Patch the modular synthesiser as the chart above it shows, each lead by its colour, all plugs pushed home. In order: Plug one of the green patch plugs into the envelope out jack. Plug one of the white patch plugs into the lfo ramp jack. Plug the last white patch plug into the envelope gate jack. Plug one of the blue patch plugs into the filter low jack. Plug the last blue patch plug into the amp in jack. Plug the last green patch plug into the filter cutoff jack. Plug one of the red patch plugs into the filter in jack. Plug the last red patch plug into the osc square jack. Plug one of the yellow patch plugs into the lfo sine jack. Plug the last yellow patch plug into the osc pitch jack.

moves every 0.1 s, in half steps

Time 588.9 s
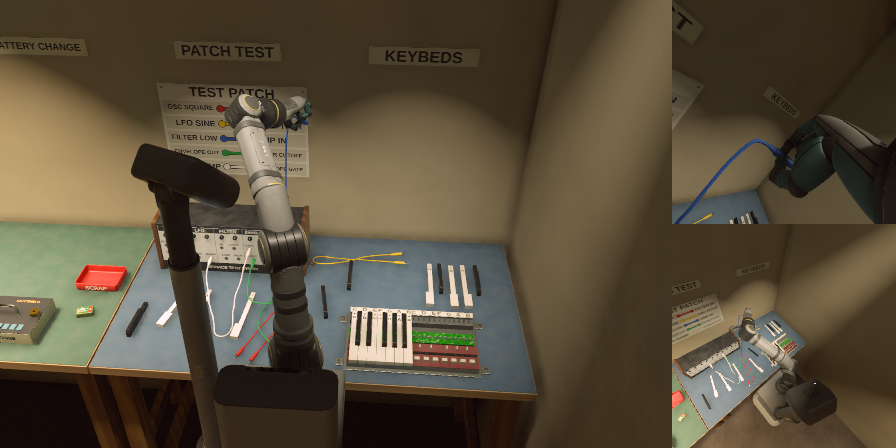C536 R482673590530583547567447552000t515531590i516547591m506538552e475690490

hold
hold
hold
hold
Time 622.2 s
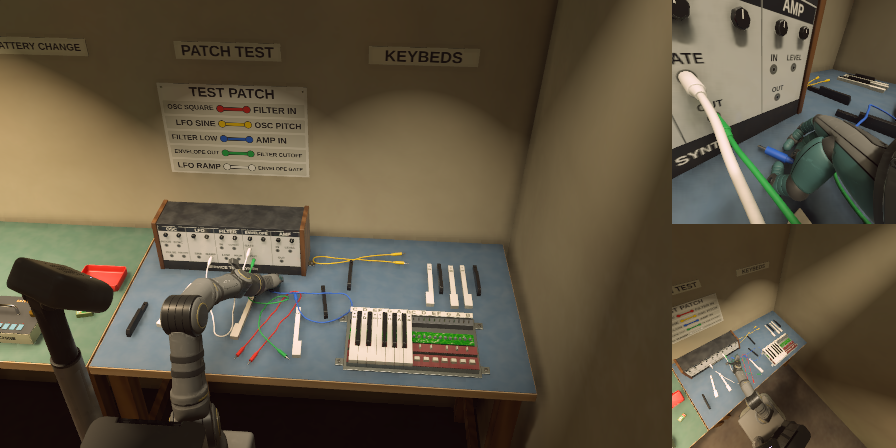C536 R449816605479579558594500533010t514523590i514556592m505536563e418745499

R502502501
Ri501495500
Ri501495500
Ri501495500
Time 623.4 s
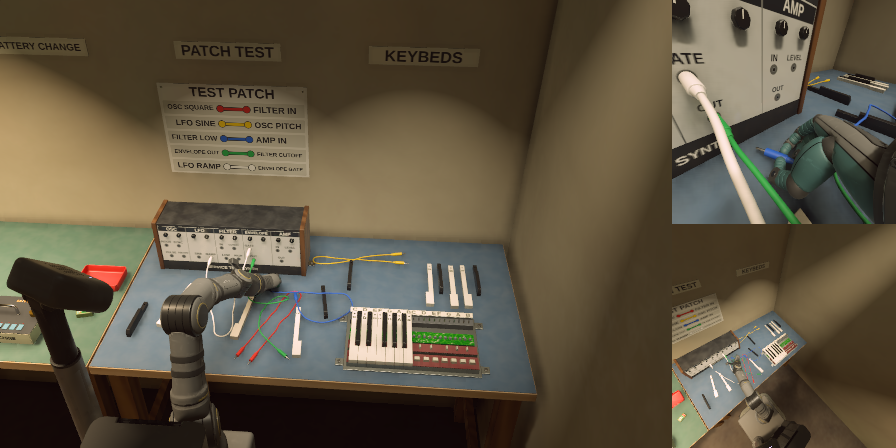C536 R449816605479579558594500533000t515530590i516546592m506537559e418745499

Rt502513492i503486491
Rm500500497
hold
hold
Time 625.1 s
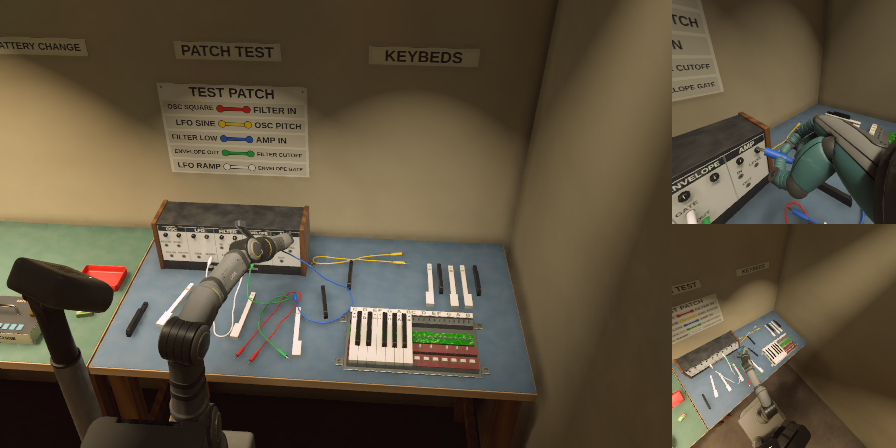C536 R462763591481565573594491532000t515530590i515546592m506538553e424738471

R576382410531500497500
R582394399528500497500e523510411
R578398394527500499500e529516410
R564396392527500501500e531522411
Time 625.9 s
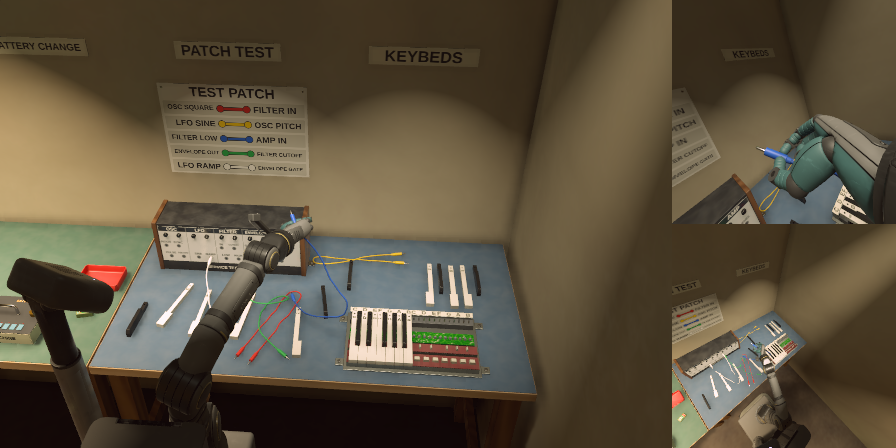C536 R475728564480541589595487528000t515530590i515546592m506538553e427742448

R356452538501500540500t502516490i504484488m500500499
R349490550493500541500t502518488i504481485
R352530555483504540500t503521486i505479483
R364566557474506538500t504523483i506477480
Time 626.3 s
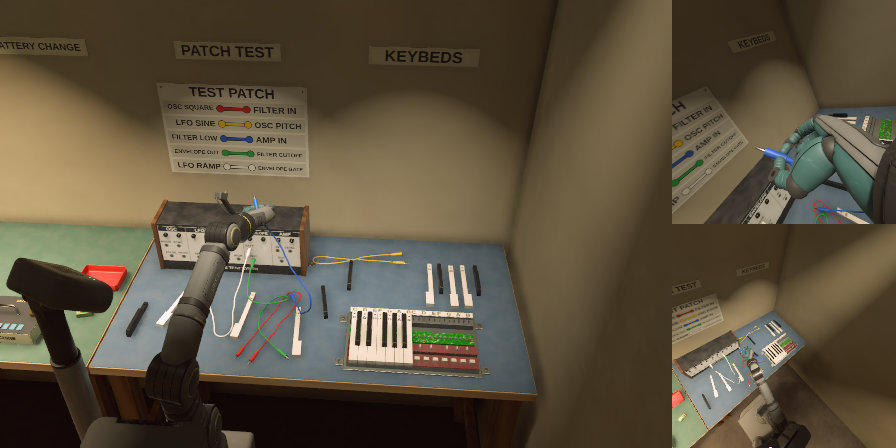C536 R449721570471535589596510527000t515530590i516546592m506538552e421740452

R381596558465512534500t504525480i506476477
R398616559460516527500
R414628562455520520500
R430636564453520513500t503522483i506478480
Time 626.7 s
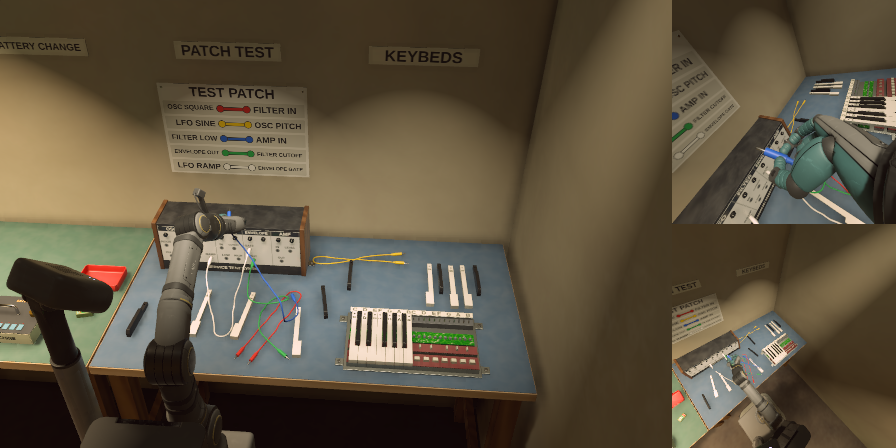C536 R430739579471548583594531515000t515530590i516546592m506538552e419738462

R445642568452520508500t503519487i505480484m500501499
R456646570451520504500t502515491i504484488
R465648572455516502500t501513492i503486490
R471650571462510500500
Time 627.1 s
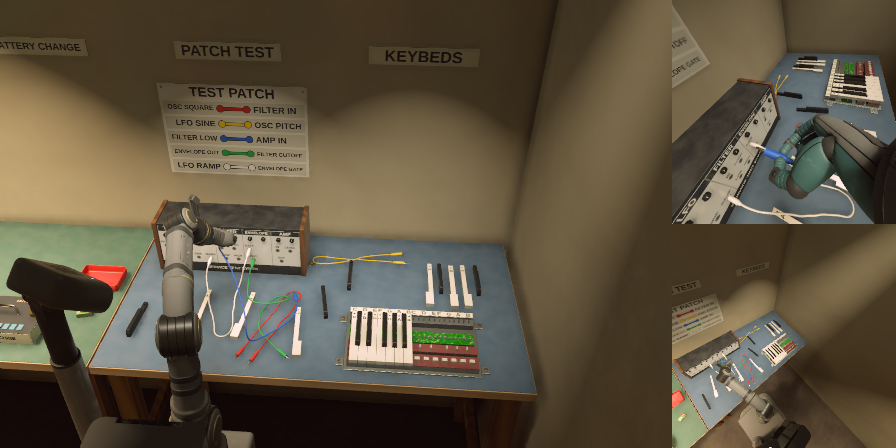C536 R422763590478569569594535495000t515530590i515546592m506539551e420739481

R475652569473506501500
R476650568
R478642565
R485626560t502514492i503485489m500499501
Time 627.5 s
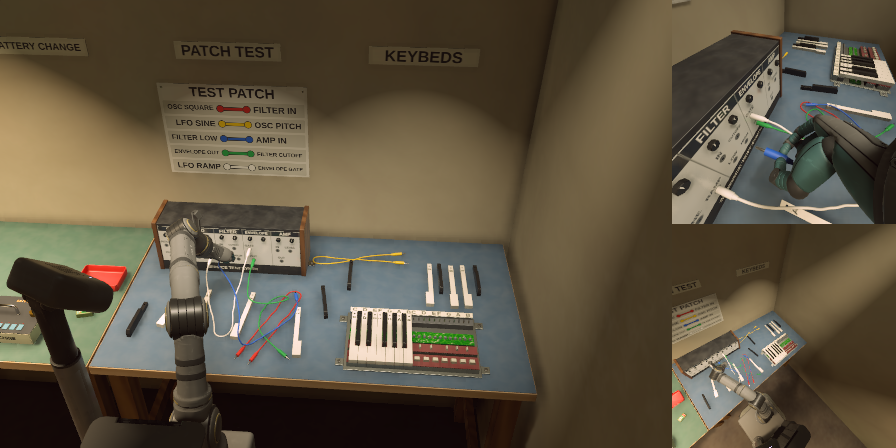C536 R418788601480577561593534488000t514530590i516546592m506539551e420744497

R490602551t503517489i504483486
R499576540t504520487i505480484
R500548528t504522484i505479481
R503524515t503519488i504481485
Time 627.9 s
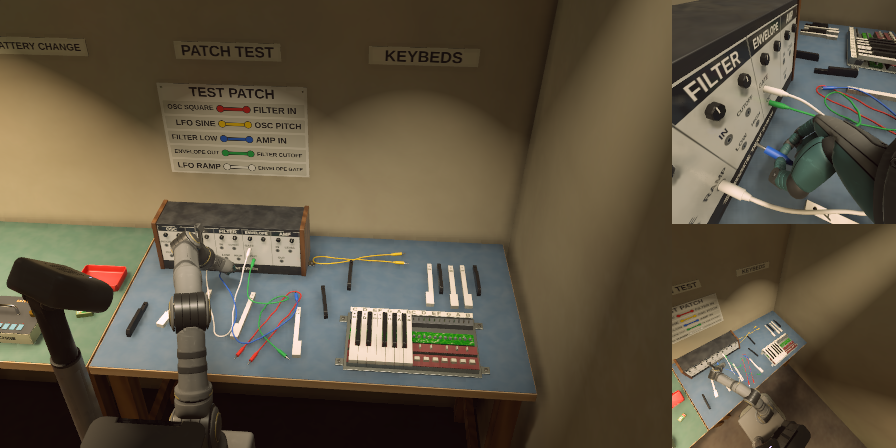C536 R416803608480576561593534488000t515530590i516546592m506538552e419749505

Rt502515491i503485489m500501499
Rt502513493i503487491
hold
Rm500500501
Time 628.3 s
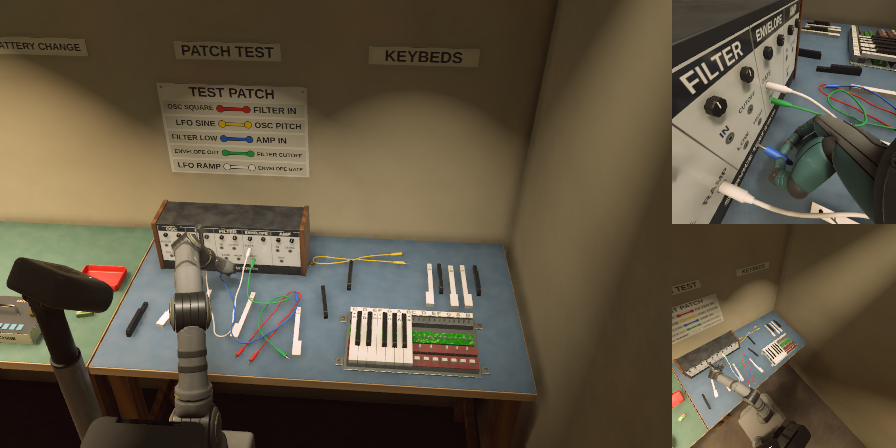C536 R416804609480576561593534488000t515530590i516546592m506539551e419749506

hold
hold
hold
R499504504496496499500
R498508512492494501500
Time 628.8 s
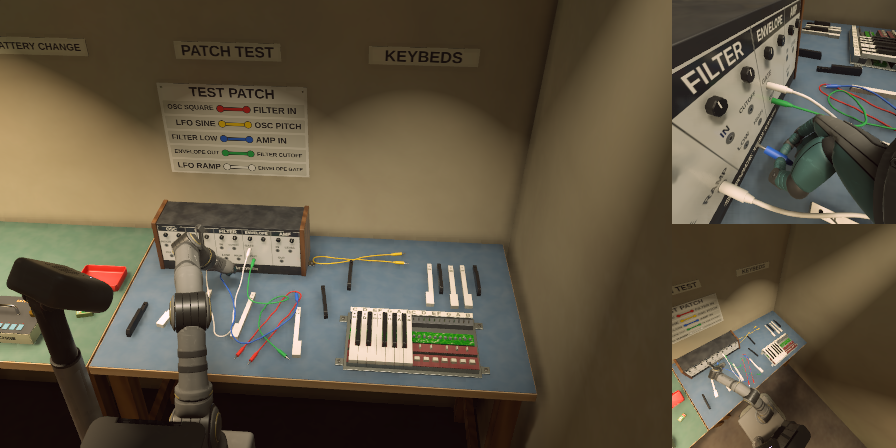C536 R416804609479577560593534489000t515529590i516546592m506538552e419749506

R497510516490494502500
R501508518490496502500
R501502514
R501500511497498500500
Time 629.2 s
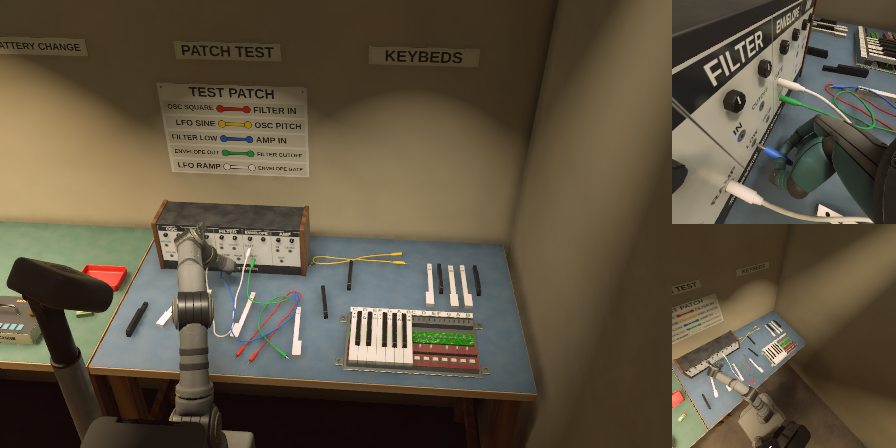C536 R416805612477580556593534489000t515529590i516546592m506538552e419752510

R502498507
R502498507
hold
hold
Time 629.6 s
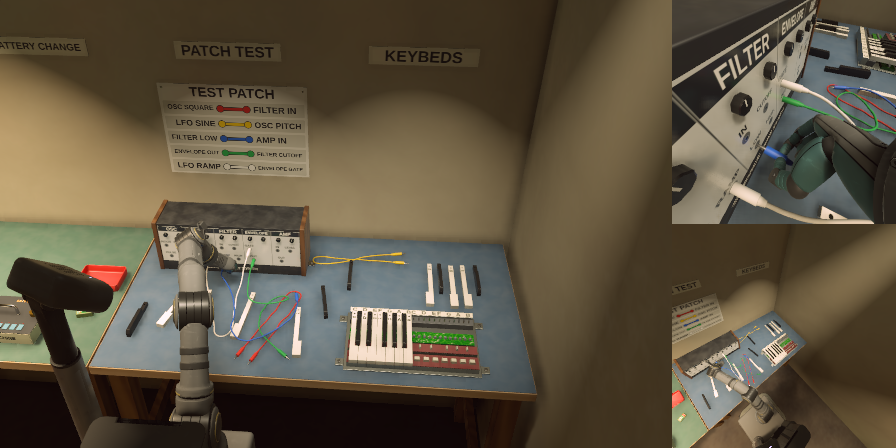C536 R416805613477580556593534489000t514529590i516546592m506538552e419753511

hold
hold
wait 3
R502496501
R503494500
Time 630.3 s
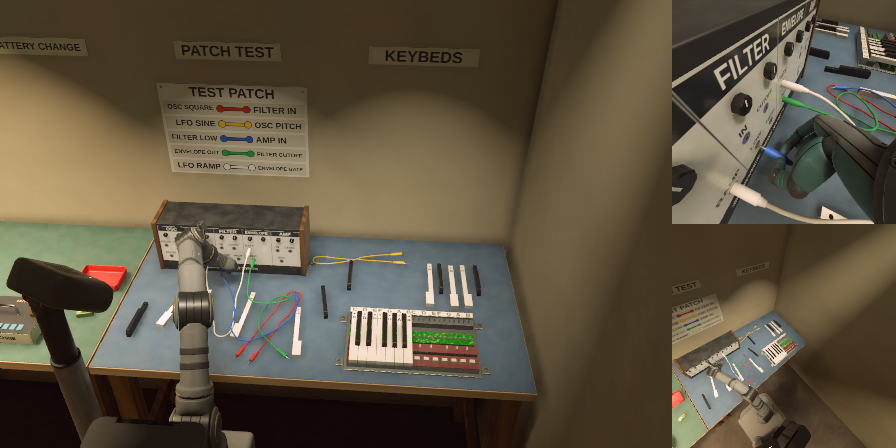C536 R416805613477580556593534489000t514529590i516546592m506538552e419753511

R503492503
R505492504
R503494505
R502496507t502515491i503486489
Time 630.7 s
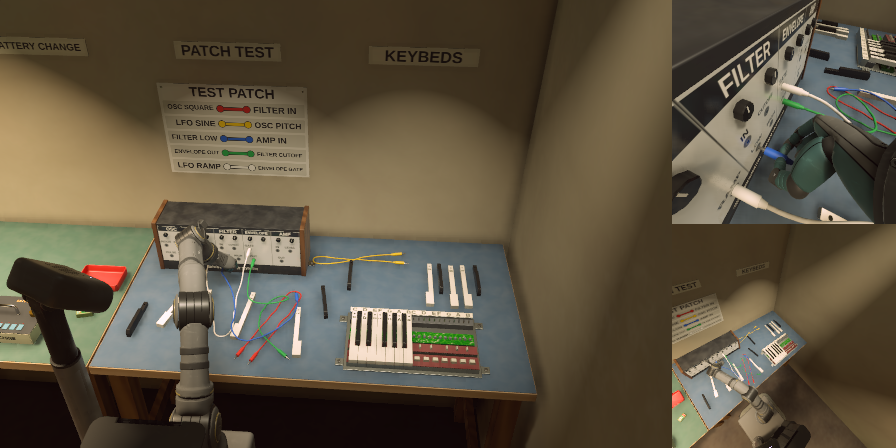C536 R416804613477580556593534489000t514529590i516546592m506538552e419753511

R501496508t503518489i504483487
R500498510t504520486i505481484
R500498513t504523484i505479481
R499498514t505525481i506477478
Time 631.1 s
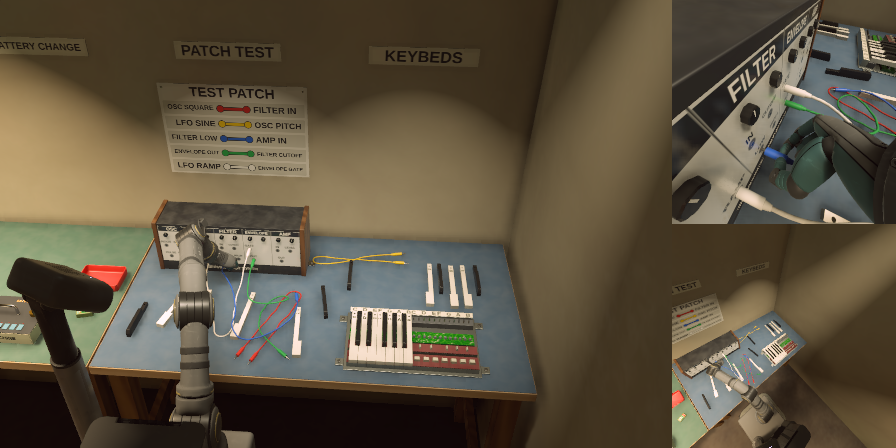C536 R416804614477580556593534489000t514530590i516546592m506538553e419754513

R499498517t505527479i507476476
R498498519
R499498520t506526479
R499498517i507475475
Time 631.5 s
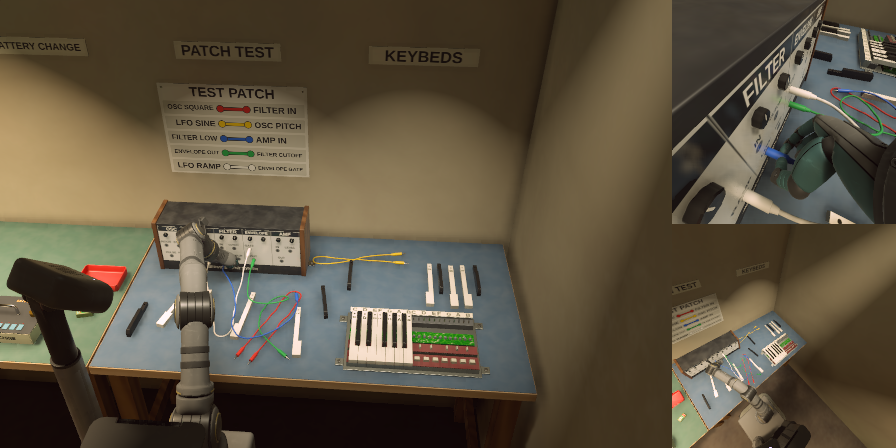C536 R416804616477580556593534489000t513531590i515547592m506538553e419756515

hold
hold
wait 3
R499498504t503515491i503484490
R498498499t500499500i500499500
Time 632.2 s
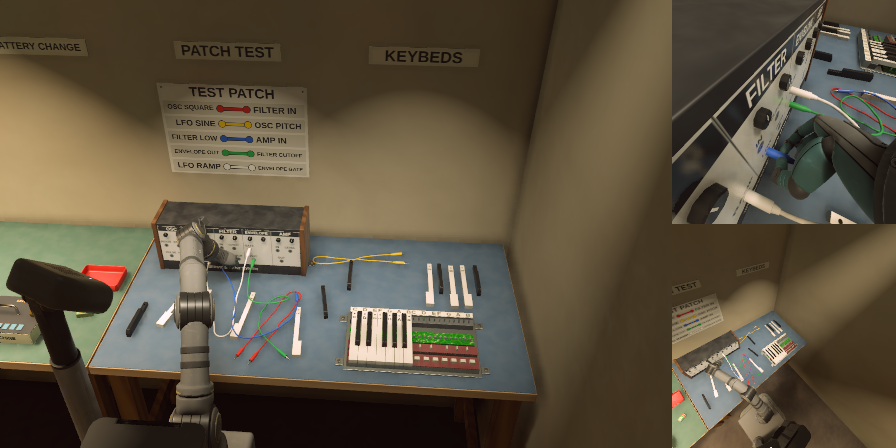C536 R416804616477580556593534489000t513531590i515547592m506538553e419756515

R498498496i500501500
R499496494t500498500i500501500
R504480483t500498500i500501499
R511454470t500497500i500502499
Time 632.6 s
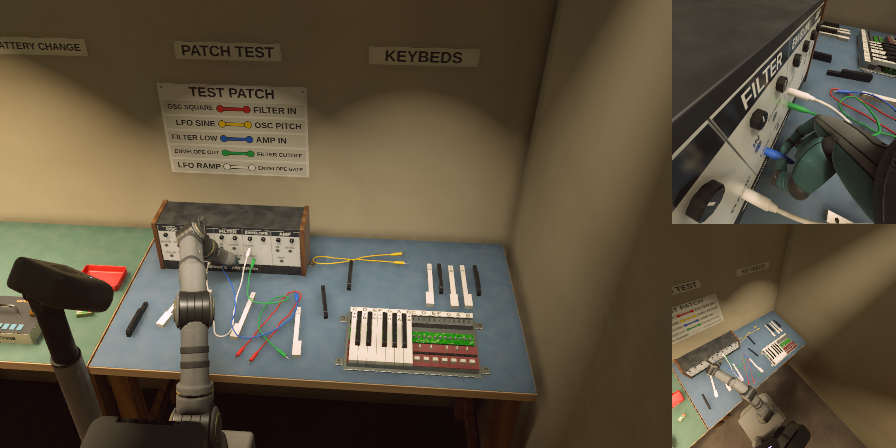C536 R416802615477580556593534489003t513529590i515550593m506538553e419755513

R523414459501498506500t501496500i499505499m500499504
R531380458501496511500m500500505
R536354468502494517500i500502500m500500505
R540342476502492520500t501499501m500500505
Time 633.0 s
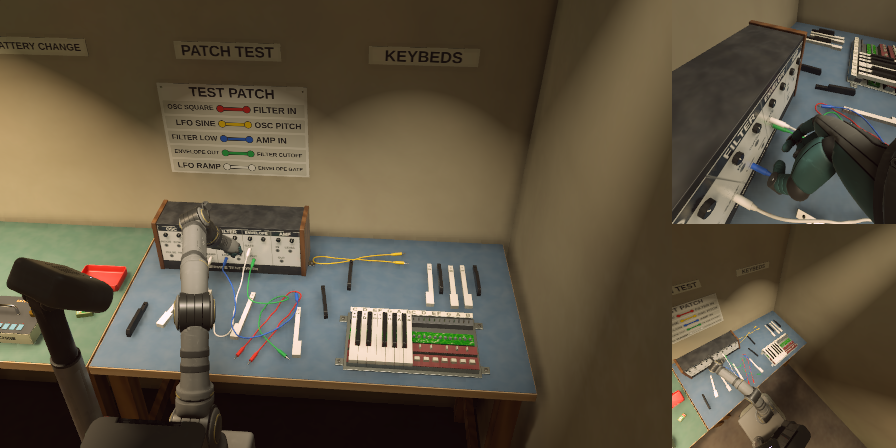C536 R421783609471577556591540492008t514525590i515554592m506538558e421749506

R546338481502490523500
R557346477501488521500m500499504
R584380460502486517500
R612424439501486508500
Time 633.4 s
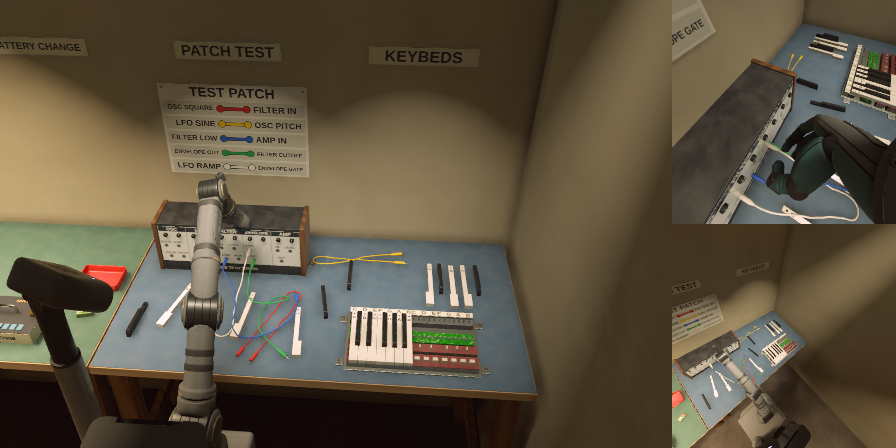C536 R431759604459573554587550498007t514525591i515553592m506537562e425751509

R631474421501488498500
R636512412500488490500
R626552417502488478500
R614586425502488468500
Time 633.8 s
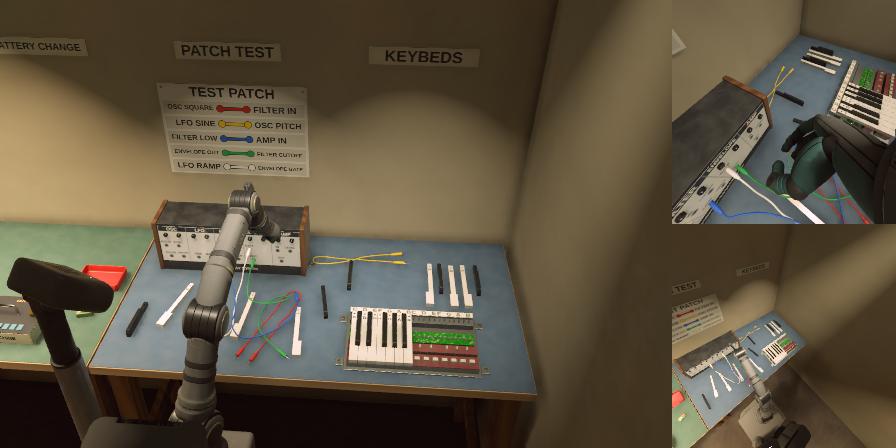C536 R452762591460575552589545505007t514525591i515553592m506537562e431743493

R593616442503488458500
R576640456502488453500
R562652468503490451500
R551656475503490451500
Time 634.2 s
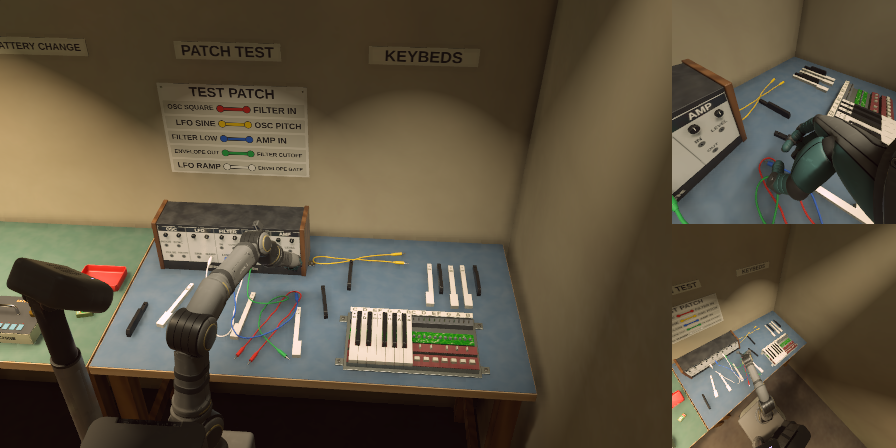C536 R466784584477582552597520512007t514525591i515553592m506537562e426739481

R538642479504492457500
R525626485504492467500
R513596490502494478500
R507572495502496488500
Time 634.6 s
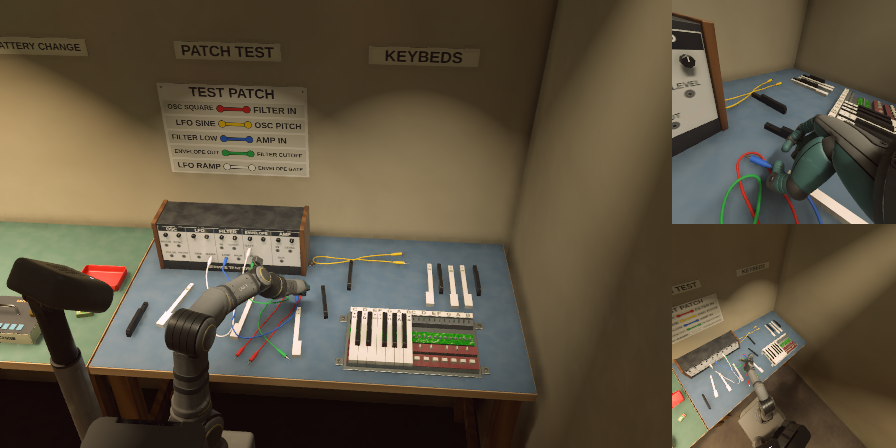C536 R471804581490584553599501516007t514525591i515553592m506537562e426739480

R503542500
hold
hold
hold
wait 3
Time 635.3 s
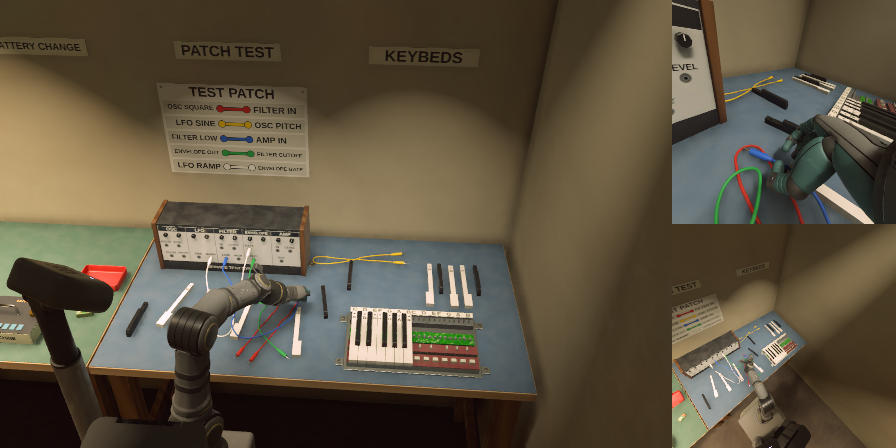C536 R471807581491584553599500516007t514525591i515553592m506537562e426739481

R503504518500502500500
R506508533
R508522545500504500500
R506532541501504498500
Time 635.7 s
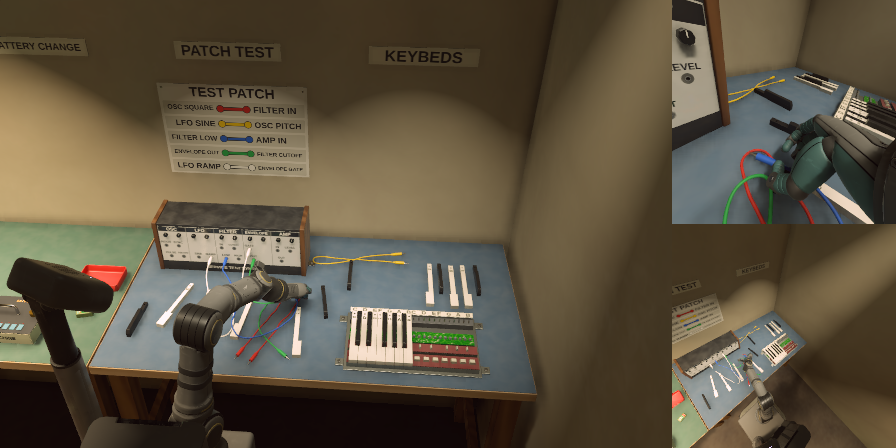C536 R472809586492584553599500515007t514525591i515553592m506537562e428740485

R503538528
R501536514
R501526506
hold
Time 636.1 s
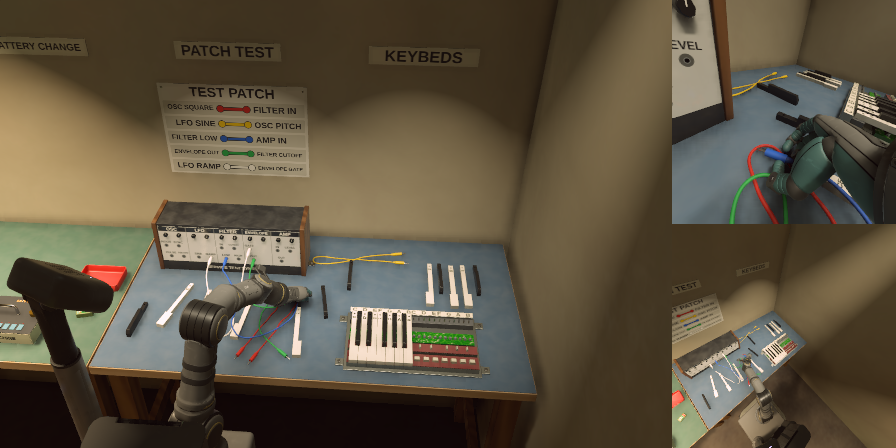C536 R472815589493584554599499514007t514525591i515553592m506537562e430742490

hold
hold
hold
Rm499500500
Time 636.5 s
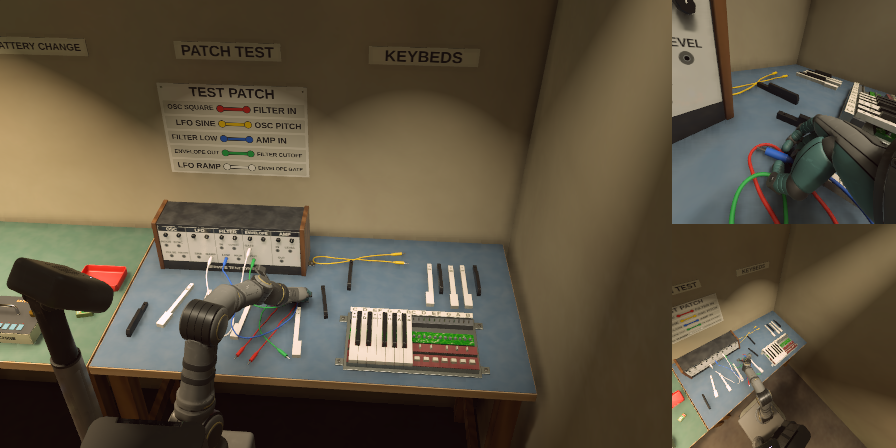C536 R472815589493584554599499514007t514525591i515553592m506537562e430742491

hold
Rt500505500i500495500
R502502501
Ri500495500
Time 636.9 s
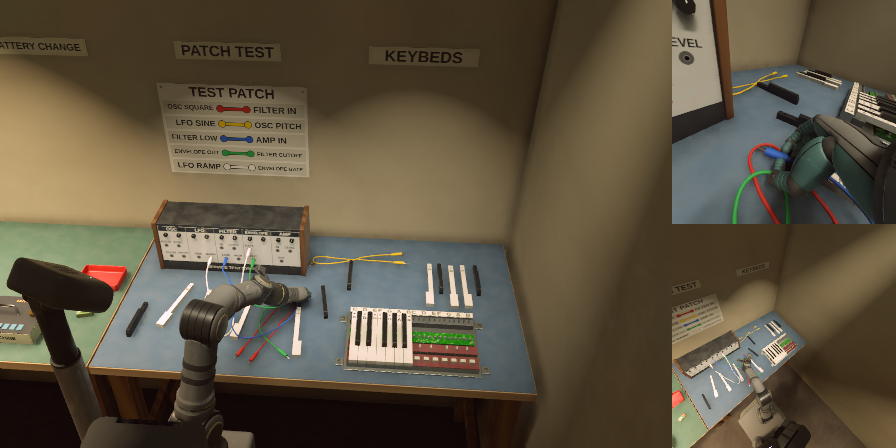C536 R472815589493584554599499514002t514529591i515550592m505537562e430742491

Rt501503500i501494500
Rt500497500
Rt501503497i501494496
R499502502t502517490i504483488m500500498
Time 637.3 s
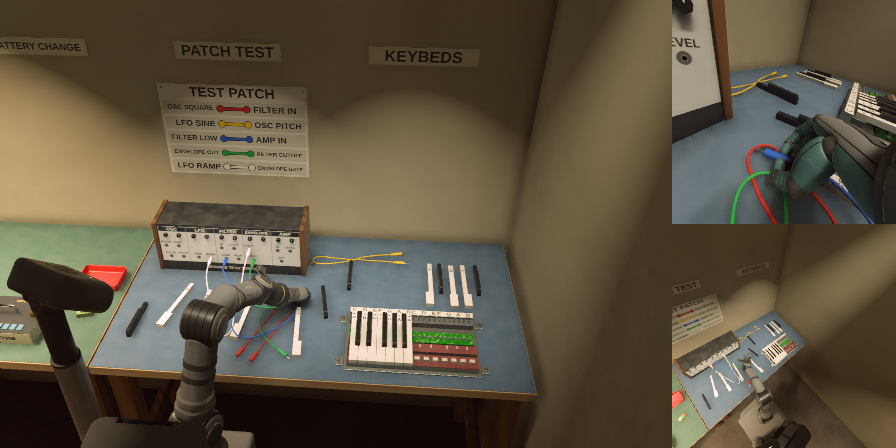C536 R472815589493584554599499514000t515529590i516547592m505537562e430742491

Rt504527481i506476479m501500497
Rt505528478i507475477
R500498500t504525481i506477480m500500497
R502498501t503522485i505479483
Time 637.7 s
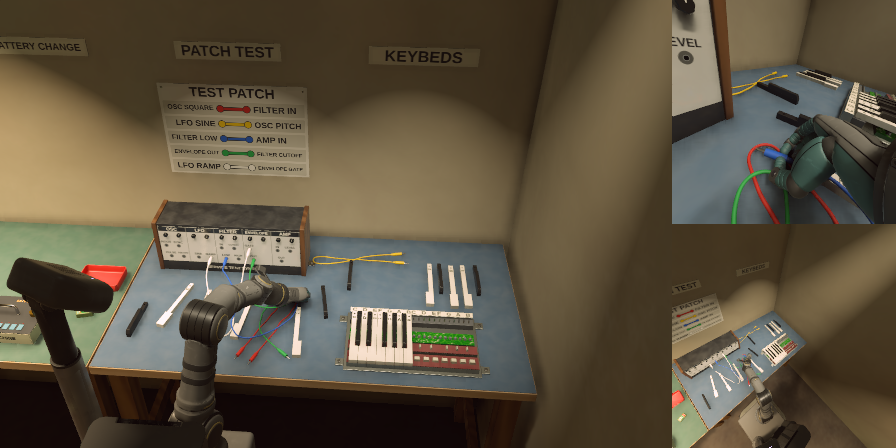C536 R472815589493584554599499514000t515530591i515547592m505537558e430742491

R502498501t502519488i504481487m500500497
R502498501t502515491i503484490
Rt502516491m500500497
hold
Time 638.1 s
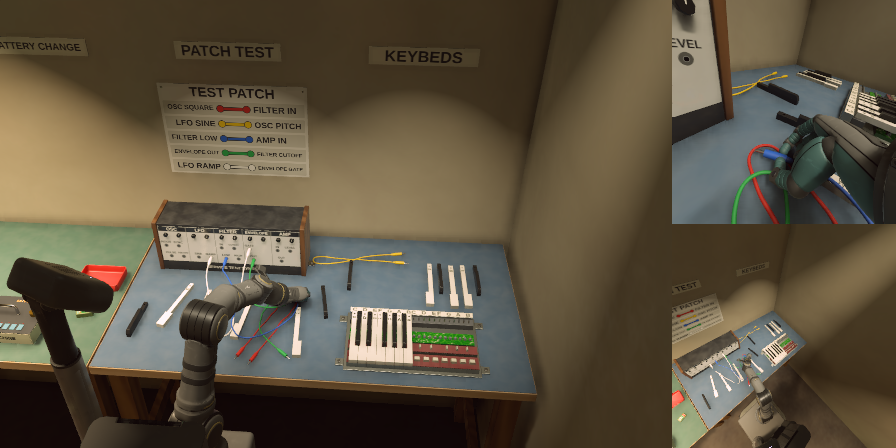C536 R472815589493584554599499514000t514530591i516546593m505537555e430742491

hold
Ri503484489m500501498
R501496498
R503482493
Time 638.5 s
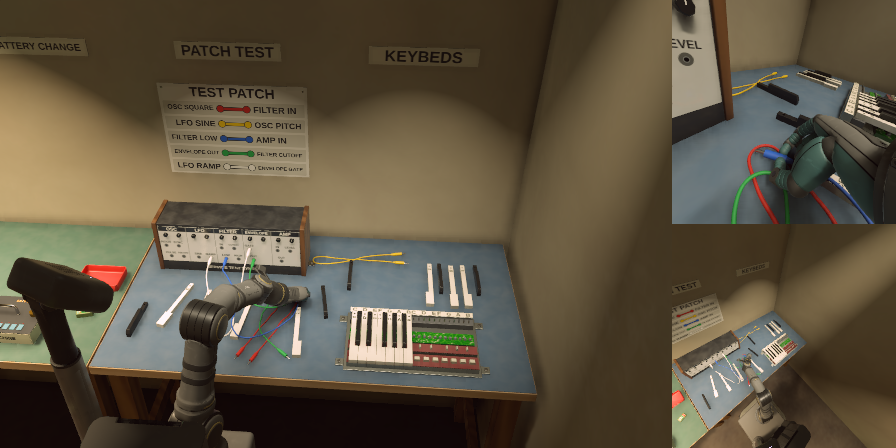C536 R472815589493584554599499514000t514530591i515546593m505538553e430742491

R507458488500502503500
R516422493503512513500
R519388505504522527500
R502368523508532540500
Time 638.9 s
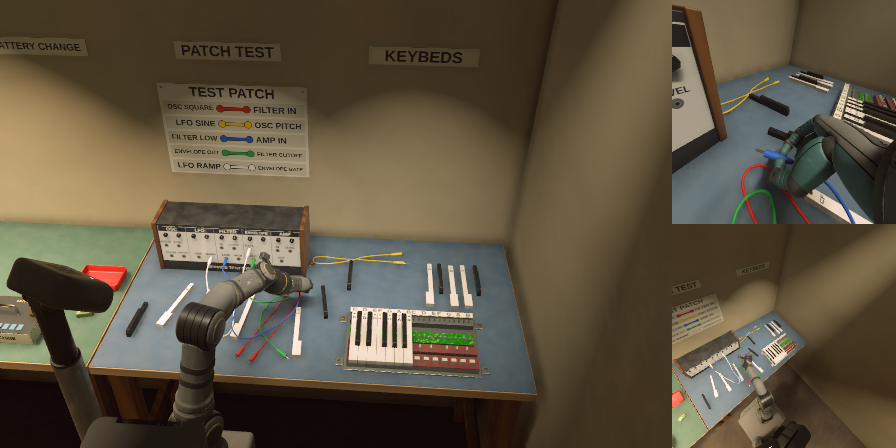C536 R475802588491582556600507506000t514530591i515546593m505538553e429741487

R474368538512536551500t503518489i504483488
R430400554513534547500t504520486i505480485
R402444564511528537500t504523484i505478482e507512539
R401494569506516521500t504525481i506476479e508518548
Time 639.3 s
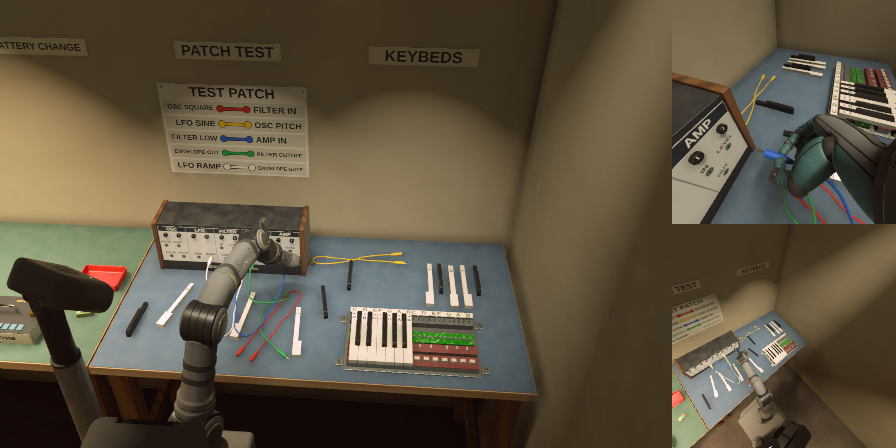C536 R463786597482575564594531490000t514530591i515546593m505538553e430742490

R426530566t505527478i507475476
R460546553t506529475i508473472
R484544539t505527478i507475475
R498528522t504524481i506477479m500500499
